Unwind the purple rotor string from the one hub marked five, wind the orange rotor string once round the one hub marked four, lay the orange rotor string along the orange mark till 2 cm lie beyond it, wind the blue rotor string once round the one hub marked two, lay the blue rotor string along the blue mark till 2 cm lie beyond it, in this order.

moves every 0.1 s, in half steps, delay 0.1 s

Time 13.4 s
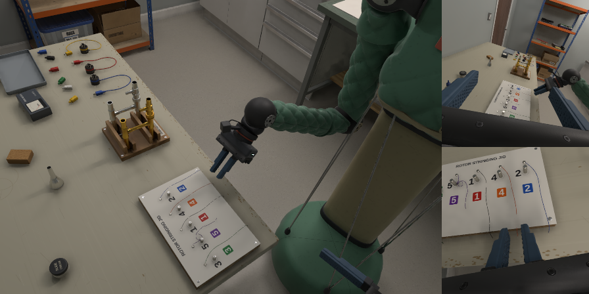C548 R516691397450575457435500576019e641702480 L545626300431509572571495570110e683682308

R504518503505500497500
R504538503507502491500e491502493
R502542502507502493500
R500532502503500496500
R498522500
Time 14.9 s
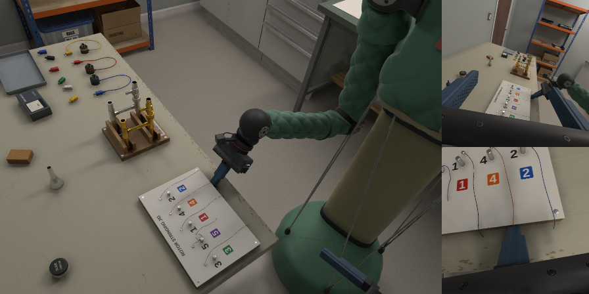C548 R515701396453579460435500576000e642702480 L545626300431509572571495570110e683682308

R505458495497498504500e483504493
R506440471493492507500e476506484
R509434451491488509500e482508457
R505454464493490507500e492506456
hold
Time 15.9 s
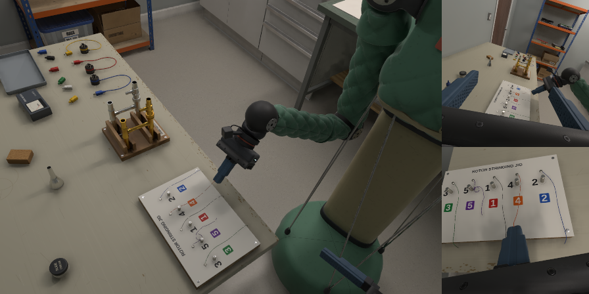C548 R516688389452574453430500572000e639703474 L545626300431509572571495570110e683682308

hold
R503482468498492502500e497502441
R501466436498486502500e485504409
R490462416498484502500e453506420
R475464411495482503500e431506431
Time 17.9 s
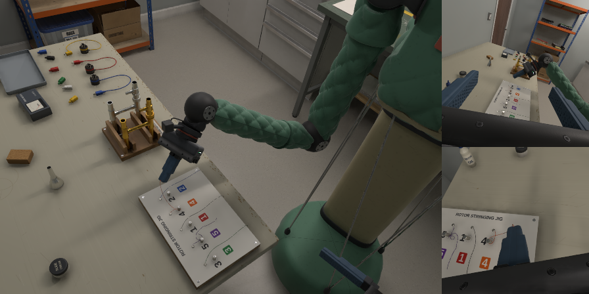C548 R483683386459568440418500557000e608705460 L545626300431509572571495570110e683682308

R582514534507508497500e576504517
R585518514505508497500e584500504
R587524501505508497500e592496495
R585534488505508497500e595492490
R580540481503508496500e582490506
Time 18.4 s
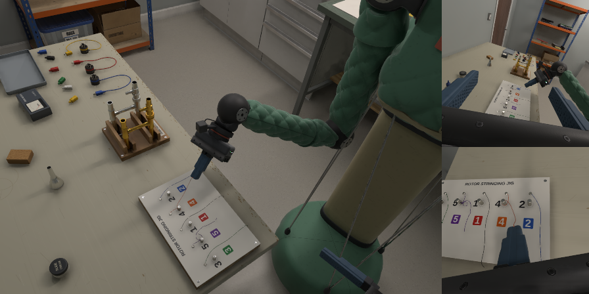C548 R503688390457572446422500562000e628705463 L545626300431509572571495570110e683682308

R564536475502508498500e555492522
R546528474500508500500e523496536
R525518481e504500525
R511512492e497500506
R507506497500500498500e496500497
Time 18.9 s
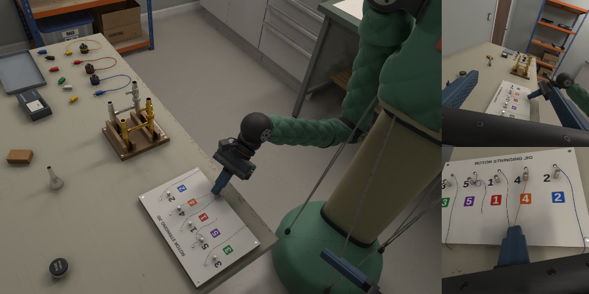C548 R516697383454573449426500567000e643703470 L545626300431509572571495570110e683682308

hold
R502496502
hold
hold
R498498502
R496498501500500500516
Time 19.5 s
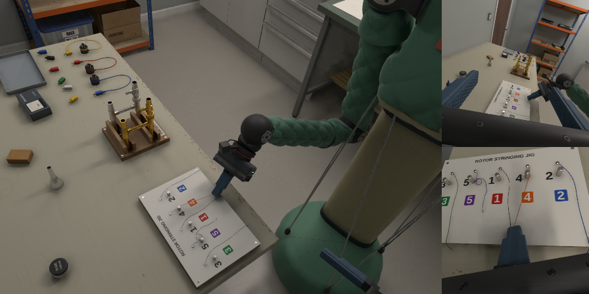C548 R516697383455573449426500567000e643703469 L545626300431509572571495570110e683682308

hold
hold
hold
R501494504
R500480512500502500500
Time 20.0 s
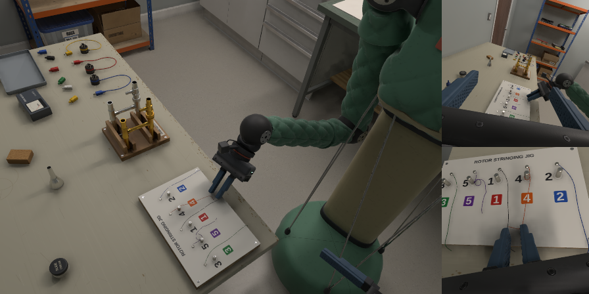C548 R515697383455573450426500567016e642703469 L545626300431509572571495570110e683682308

R496466526500506500503
R489462549500508500500e494502483
R480464570500510500500e493502491
R474476583500510498500e492502499
R471490585502510498500e497500495
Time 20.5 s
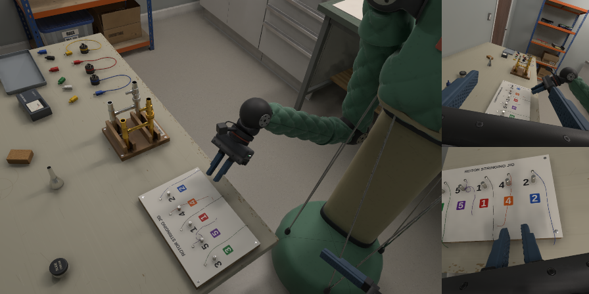C548 R511689397451574453431500572019e642703468 L545626300431509572571495570110e683682308

R475506571502510500500
R480516556500508500500
R489512531500504500500
hold
hold
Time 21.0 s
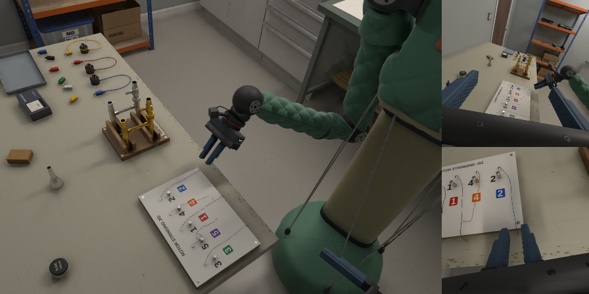C548 R507691409449574456435500576019e644703470 L545626300431509572571495570110e683682308

hold
hold
R502522502505500495500
R504542501510500489500e484504498
R502542500507500491500
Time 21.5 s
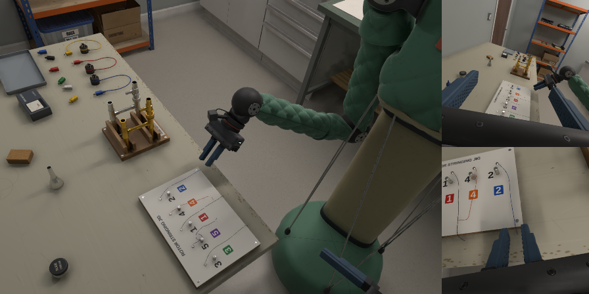C548 R507696409452578459435500576019e643703470 L545626300431509572571495570110e683682308

R500534500
R498522500
R498512500
R496506497
hold
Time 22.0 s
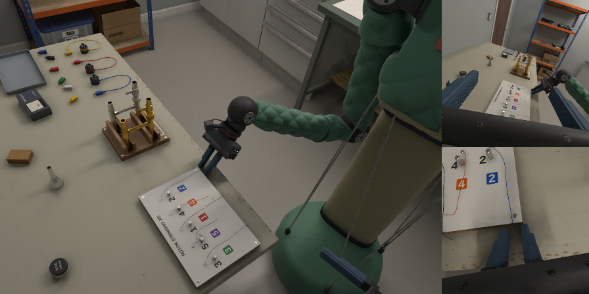C548 R507702408453579460435500576019e643703470 L545626300431509572571495570110e683682308

R498498500
R500498502500500500481
hold
hold
hold
hold
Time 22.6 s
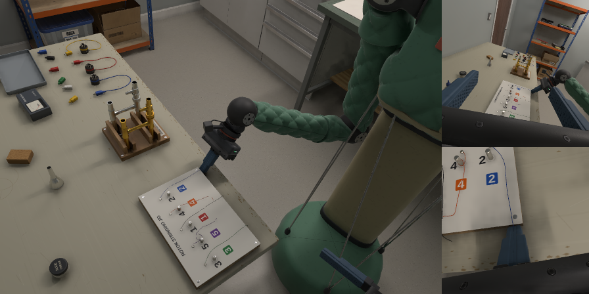C548 R506702408453579460435500576000e643703470 L545626300431509572571495570110e683682308

hold
R502494502
R502478500498500502500
R503458494497498504500e485502494
R506440471495492507500e477504491
R509432453491488509500e472506484
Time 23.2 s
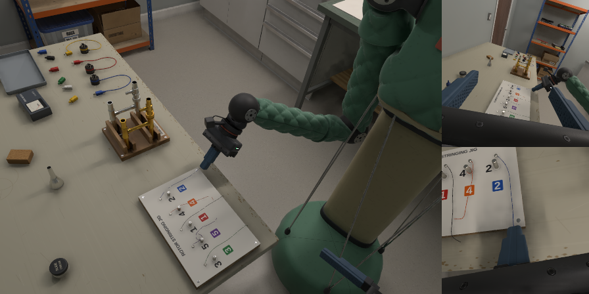C548 R507694405452577457433500574000e641703469 L545626300431509572571495570110e683682308

R507454465493490507500
R504480486
hold
hold
hold
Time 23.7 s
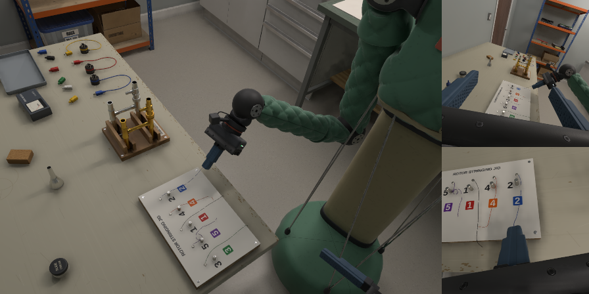C548 R508688400452574453430500571000e640704468 L545626300431509572571495570110e683682308

hold
R500500502
hold
hold
hold
R505480466498494500500
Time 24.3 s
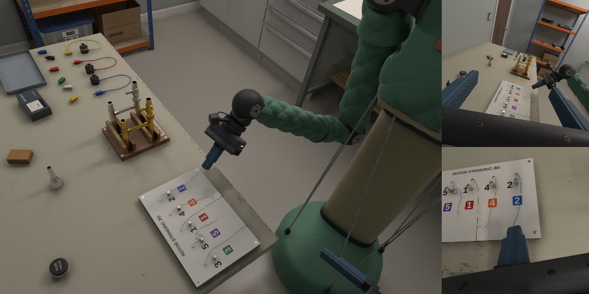C548 R508689400452574453430500571000e640704468 L545626300431509572571495570110e683682308

R506464430498486500500
R493458412498482502500
R477464412495482503500e440502425
R460472417495482503500e440498412
R447480423495484503500e428496429
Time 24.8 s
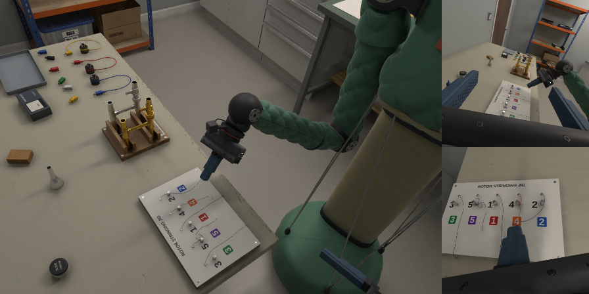C548 R505681380458572445421500561000e627704451 L545626300431509572571495570110e683682308

R432488438493490505500e420498450
R422496454493496505500e423496462
R413500475493500503500e423494473
R410502497495500503500e423492487
R416504524495500503500e431494504
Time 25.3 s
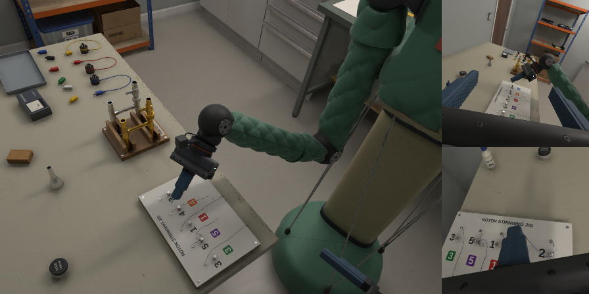C548 R484679367459568439417501556000e607703443 L545626300431509572571495570110e683682308

R424504548e439496517
R442504568e453498530
R462504581e468500542
R487506587502500500500e487504547
R510506586504502499500e505506547
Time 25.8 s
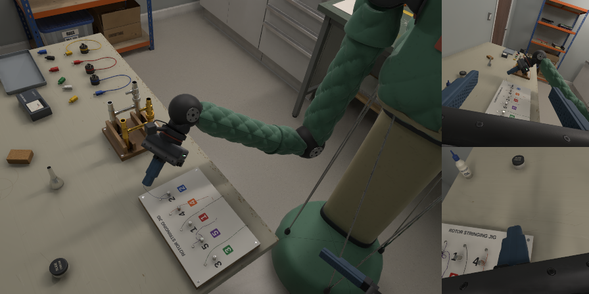C548 R468681382458567438417500556000e598703453 L545626300431509572571495570110e683682308

R535504578505502497500e524506546
R555504567505500497500
R571510551505502497500
R582514534505506497500
R586518517505508497500e584504506
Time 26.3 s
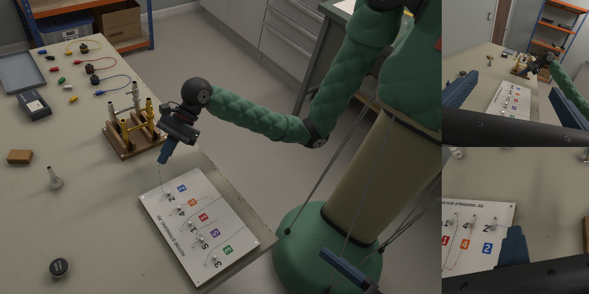C548 R481684400459570442418500558000e613705463 L545626300431509572571495570110e683682308

R587524501505510497500e589500499
R587534484505510497500e597496488
R582538476502508498500e595492486
R567536471502508498500e571492500
R547528470502508498500e540494518
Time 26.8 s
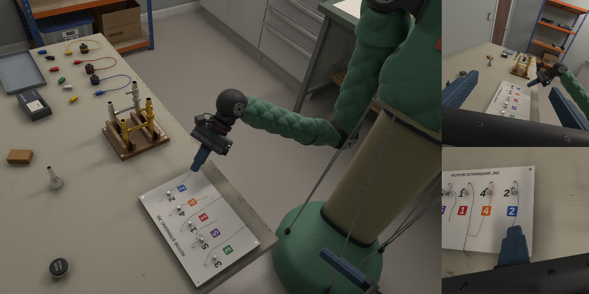C548 R504693398456573448424500565000e638704463 L545626300431509572571495570110e683682308

R525520481e516496516
R511512492e505500505
R504504499
hold
hold
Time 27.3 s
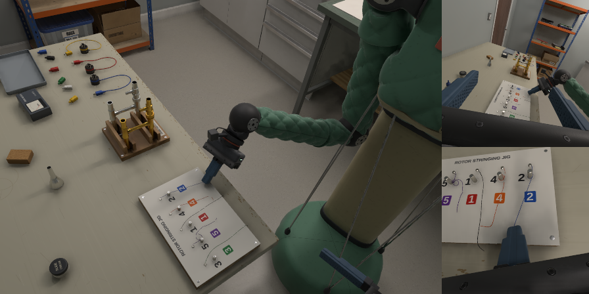C548 R508697394455574450425500567000e642703466 L545626300431509572571495570110e683682308

hold
hold
R500498502
R500498502500500500516
R500498502
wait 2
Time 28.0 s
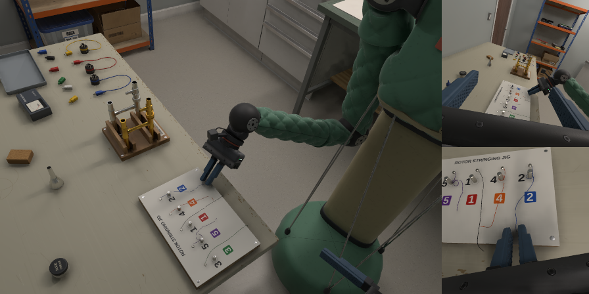C548 R508697394455574450425500567016e641703466 L545626300431509572571495570110e683682308

R500494502
R503476505498500500500
R507456507498500502534
R509432507498500502500e477504491
R511418510498500502500e468506487
